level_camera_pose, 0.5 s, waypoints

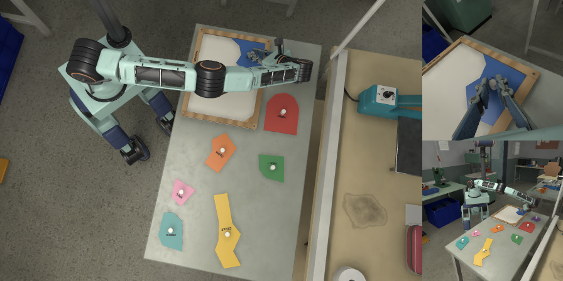R 188 1125 603, -47 67 58, 78 0 63, 17. Camera 1164, 1 98 20, 100 -1 0
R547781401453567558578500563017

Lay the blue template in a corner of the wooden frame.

R547782401453567558578500563027
